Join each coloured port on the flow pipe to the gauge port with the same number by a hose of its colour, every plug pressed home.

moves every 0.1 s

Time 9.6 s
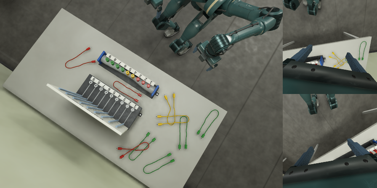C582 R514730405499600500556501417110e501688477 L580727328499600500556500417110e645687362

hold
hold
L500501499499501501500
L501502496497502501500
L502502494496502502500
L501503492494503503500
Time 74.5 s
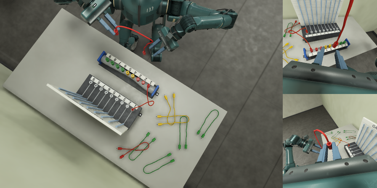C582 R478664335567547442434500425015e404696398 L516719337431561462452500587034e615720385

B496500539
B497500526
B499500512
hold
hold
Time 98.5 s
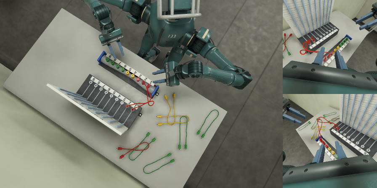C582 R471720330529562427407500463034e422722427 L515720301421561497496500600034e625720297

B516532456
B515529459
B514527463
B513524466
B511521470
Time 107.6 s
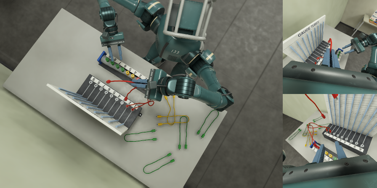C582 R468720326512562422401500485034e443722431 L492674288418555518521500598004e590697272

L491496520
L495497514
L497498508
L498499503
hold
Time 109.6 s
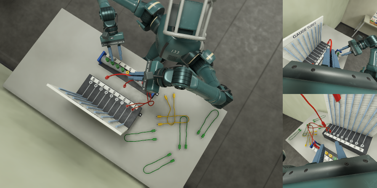C582 R468720326512562422401500485034e443722431 L489673294418555516519500598004e588695274

hold
hold
hold
hold
hold
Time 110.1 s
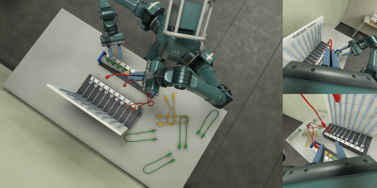C582 R468720326512562422401500485034e443722431 L489673294418555516519500598004e588695274

hold
hold
hold
hold
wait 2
B498497505
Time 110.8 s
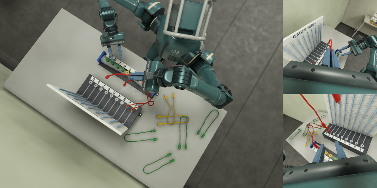C582 R468720326512562422401500485034e443722431 L489673294418555516519500598004e588695274

B494492513
B490487522
B487482530
B484477538
B481473545
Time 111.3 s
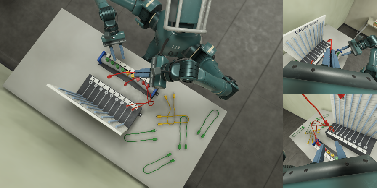C582 R472720327520562424403500475034e436722430 L496673297417555509510500599004e596695287

B478469550
B476466556
B475464558
B475463561
B475462562
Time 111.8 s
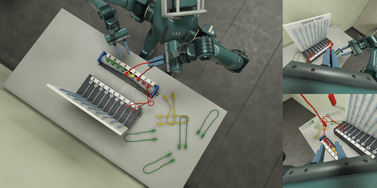C582 R480720332535562430410500455034e423722425 L509673308417555491489500599004e609695319

B475463561
B474463561
B475464559
B477466555
B479470550
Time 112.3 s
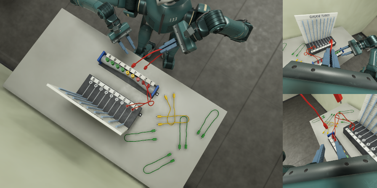C582 R486720339550562439423500437034e411722416 L521672322421555472467500594004e615695355

B482474544
B485478536
B488483528
B491488521
B494493512
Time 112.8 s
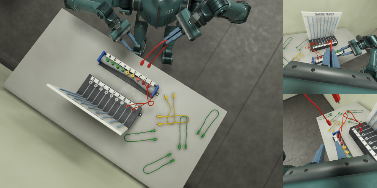C582 R490720343558562446432500427034e405722410 L526672331425555462455500589004e615694376

hold
hold
hold
hold
hold
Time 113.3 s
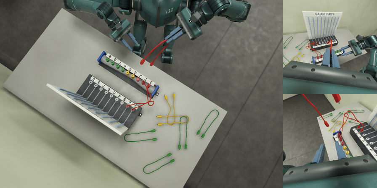C582 R490720343558562447432500427034e404722410 L526673331425555462454500589004e615695377

hold
hold
hold
hold
hold
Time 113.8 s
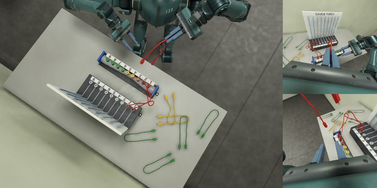C582 R490720343558562447432500427034e404722410 L526673331425555462454500589004e615695377

hold
hold
hold
hold
hold
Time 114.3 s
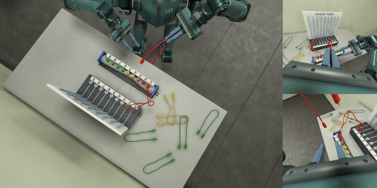C582 R490720343558562447432500427034e404722410 L526673331425555462454500589004e615694377

hold
hold
hold
hold
R501495497499499502500
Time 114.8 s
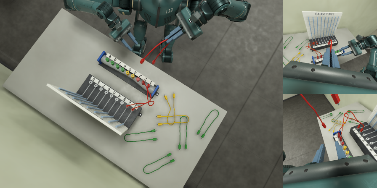C582 R490720343558562447432500427034e404722410 L526673331425555462454500589004e615694377

R503489494498498504514
R505479488496497507500
R507470483494496511500
R509462478492495514500
R510460476491495515500
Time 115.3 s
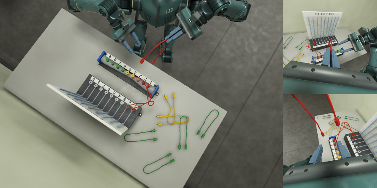C582 R493705334550567444440480423048e414712402 L526673331426555462454500589004e615694377

R510462476491495514500
R510469476493495512500
R510481478494496509500
R510493480496498506500
R507501486498500503500e510495496
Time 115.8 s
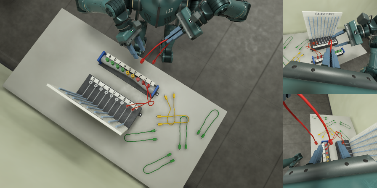C582 R498693323541569441451462422048e430702393 L526673331426555462454500589004e615694377

R505505492499500501500
R502503497
hold
hold
R500500500500500500486
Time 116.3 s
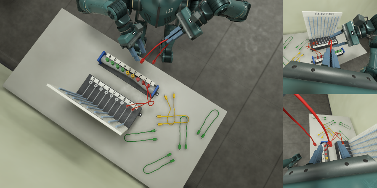C582 R499695321541569440451462422048e431702392 L526673331425555462454500589004e615694377

hold
hold
hold
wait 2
R501504498
R502508496501501500500
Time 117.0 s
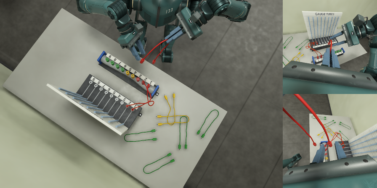C582 R500695321541569440451462422034e431702392 L526673331425555462454500589004e615694377

R503512493
R505513492
R505510493501500500500
R504507495
hold
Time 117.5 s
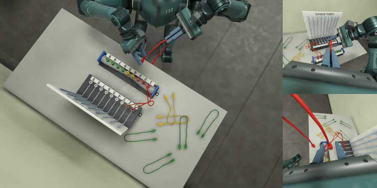C582 R502701317541570441450463421034e431703390 L526673331425555462454500589004e615694377

hold
R500500500500500500466
hold
hold
hold
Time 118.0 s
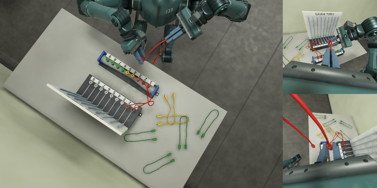C582 R502701317541570441450463421014e431703390 L526673331425555462454500589004e615694377

hold
hold
hold
hold
R499499501 L500500500499501502500
R499498501501501498500 L501500500499502504500
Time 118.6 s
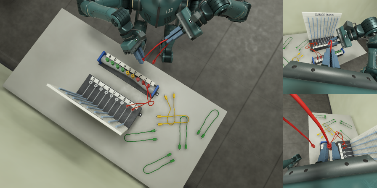C582 R501701317541570441450463421013e431703390 L526673331424553462455500589004e616695377

R499496502502501496500 L502501500498503507500
R498495503503501495500 L502501500497504511500
R498492504504501493500 L503501500496506514500
R499488506504501492500 L503502500495507516500
R499484508504501492500 L503503500495508516500
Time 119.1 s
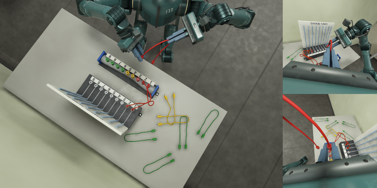C582 R501696320548568445445475421013e430704390 L528673331411531467465497594004e626704374

R500481510504501492500 L502503500495508516500
R501478511504501492500 L501503501495507516500
R501477511504501493500 L501504501495506515500
R502474513504501494500 L501504501496506514500
R504474513504501494500 L500504501496506513500
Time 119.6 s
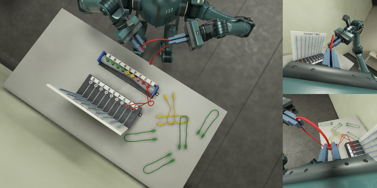C582 R501684326556565449441488420013e432701392 L528675331403502478478497597004e635719370

R505474513503501494500 L499504501496505512500
R504475512502501495500 L499504500497505510500
R504477511502501496500 L498504501497504508500
R505481509502500496500 L497504501498503507500
R505484508502500496500 L496503501498503506500
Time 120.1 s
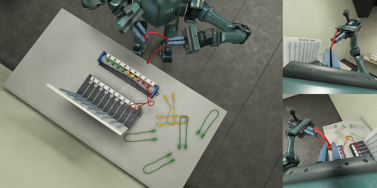C582 R504671332561562451439497421013e438696393 L527677332402484485485499599004e636730366

R505487506 L497502501499502505500
R504490504501500498500 L497502501499502504500
R504493503 L497501501
R502497501
R501498501 L499500500500500501500
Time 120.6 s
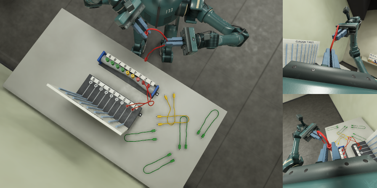C582 R506667334562562452439500421013e441694394 L526678332403480488488500599004e635733363

hold
hold
hold
hold
hold
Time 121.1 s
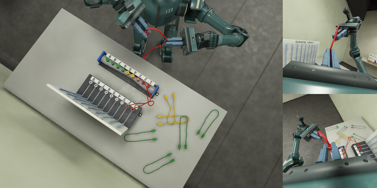C582 R506667334562562452439500421013e441693394 L526678332403479488488500599004e635734363

hold
hold
L500500500500500500540
L500500500500500500540
L500500500500500500536
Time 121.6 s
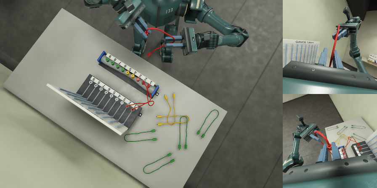C582 R506667334562562452439500421013e441693394 L526678332403479488488500599023e635734363

hold
hold
hold
hold
hold
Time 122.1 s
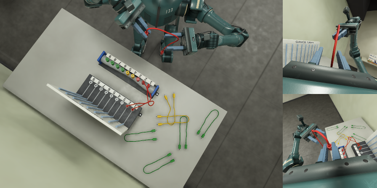C582 R506667334562562452439500421013e441693394 L526678332403479488488500599045e635734363

hold
hold
hold
L502500501
L506500501
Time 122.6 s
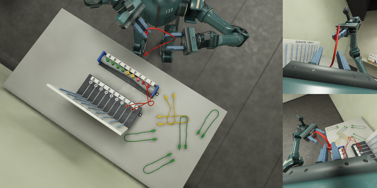C582 R506667334562562452439500421013e441693394 L527678332403479488488500599045e635734363

L512501502500500499500
L518502502
L520507503501499496500
L518515503502498492500
L511525504503496486500
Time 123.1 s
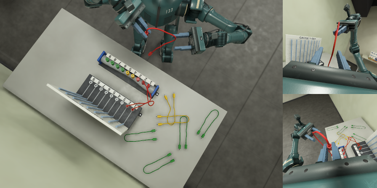C582 R506667334562562452439500421013e441693394 L536683333402488485485499599045e641736369

L504535503505495481500e511486519
L500542502506494478500
L499546503507493475500
L499547503507493474500
L499546503506493475500
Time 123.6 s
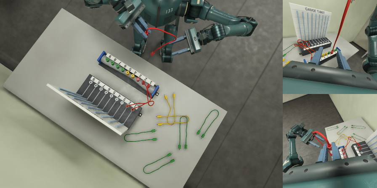C582 R506667334562562452439500421013e442694394 L536707335409533475472497596045e644728376

L500543502506493477500
L501539503506493478500
L501529503504495483500
L501519502502497489500
L500510501502499494500
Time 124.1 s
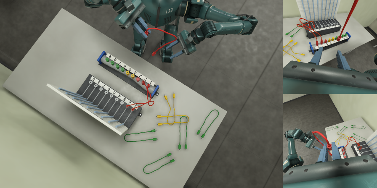C582 R506667334562562452439500421013e442693394 L536723336426561470463500593045e641722375

L500504500e499495501
hold
hold
hold
hold
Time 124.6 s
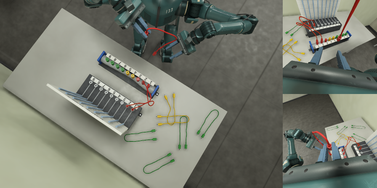C582 R506667334562562452439500421013e441693394 L536724336427562471463500593045e641721375

hold
hold
hold
hold
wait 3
L496498503500498503500
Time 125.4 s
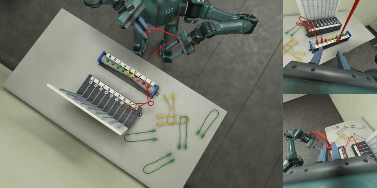C582 R506667334562562452439500421013e441693394 L536724336427562471463500593045e641721375

L492496506499496506503
L486494508499494509500
L481493509499493512500
L478496506499494511500
L479500502500495508500
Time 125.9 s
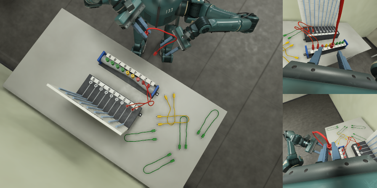C582 R506667334562562452439500421013e441693394 L528721340421548462454494589048e640719376

L483503499500497505500
L489504498
hold
L499501499
hold
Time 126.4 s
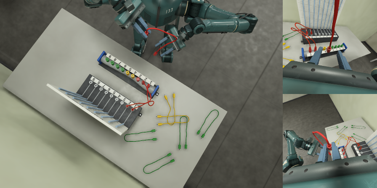C582 R506667334562562452439500421013e441693394 L522722339420545460452492587048e638717374

L500500500500500500486
L500500500
hold
hold
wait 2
L498502498
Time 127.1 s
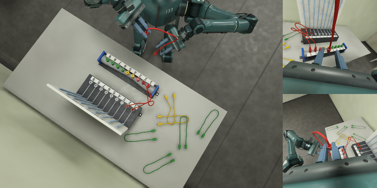C582 R506667334562562452439500421013e441693394 L522722339420545460452492587034e638717374

L495505496500500499500
L491507495
L489508494
L491506495
L494504497
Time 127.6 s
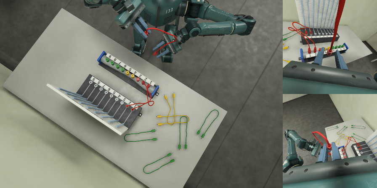C582 R506667334562562452439500421013e441693394 L518726337420546460452492587034e634716371

hold
hold
L500500500500500500466
hold
hold
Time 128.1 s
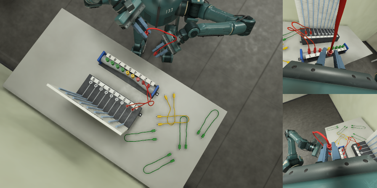C582 R506667334562562452439500421013e441693394 L517726336420546460452492587019e634716371

hold
hold
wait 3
R497504497 L499502499500500499500
R492509493 L498504498e498497501
R484518487e485511499 L497508496501500499500
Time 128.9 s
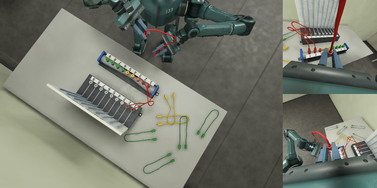C582 R505669333562562452439500421013e440695393 L517727336421546460452493587015e633716371

R478526482e478516498 L496510496501499498500
R471534477 L494514494500498497500
R466540472500499500500 L492517493500498497500
R463544470 L491519493501499497500
R464544469500499500500 L492519493501498496500
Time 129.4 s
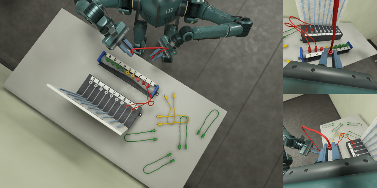C582 R489688320563561452440500420013e426707391 L514735332424550459449494586015e629715368

R464545470 L493519493500498496500
R465545471500499500500 L493519492500498497500
R468548471 L492519492501498497500
R473550472 L492519493501499496500e487496493
R479554474 L492520493500499497500
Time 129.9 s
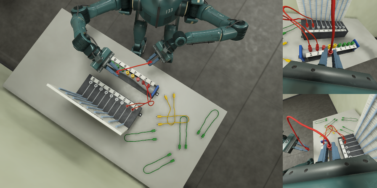C582 R471714304564561454441500419013e417723388 L509745328429556457446497584015e622714363

R484557476 L492520493500498497500
R488559477500499500500e493525497 L492521493
R489559478 L493521492500499498500
R491557479 L493522493500499498500
R491556479 L492521493500499498500
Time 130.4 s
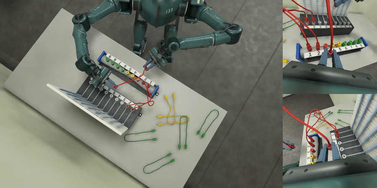C582 R464746291564561454442500418013e414738385 L505757324433559456444499583015e616715358

R492548482 L493518494501499498500
R494539486 L495514495e491501495
R497525491 L497509497500499499500e494500497
R498513495 L499504499e497501498
R499506497 L500502500e499501499
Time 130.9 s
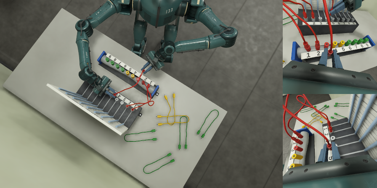C582 R461764284564561454442500418013e415746382 L502764322435561455443500582015e611717356

R499503499 L500502500
R500502500
R500501500
hold
hold
